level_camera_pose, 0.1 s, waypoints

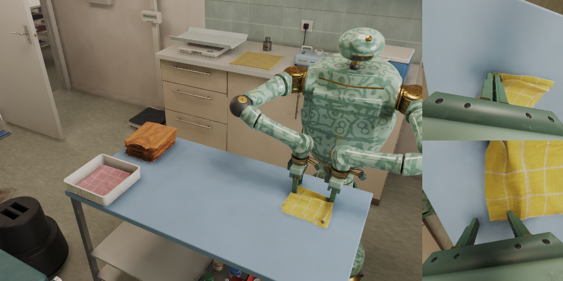R 348 986 1229, 2 100 -2, -47 -1 -88, 62. L 468 980 1132, -6 100 -2, -47 -5 -88, 3. Base. Camera 1001, -1 52 85, 100 2 0
R587746557502600498453499412062 L617745533494600498453495412003 B500500500

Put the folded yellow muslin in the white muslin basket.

R586747556502600498454499411062 L617746533495600499452497412003
